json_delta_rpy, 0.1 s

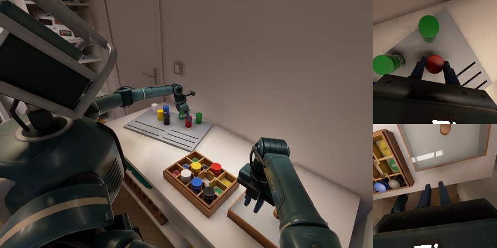R 468 -223 1012, 0 0 -100, 26 -97 0, 20. L 635 452 922, 36 -11 -93, -29 -96 1, 43. Base. Camera 127 -414 1500, 42 74 -53, 88 -48 2

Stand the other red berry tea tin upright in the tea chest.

{"left": {"position": {"x": -3.8, "y": -4.9, "z": 9.0}, "grip": 0.30}}
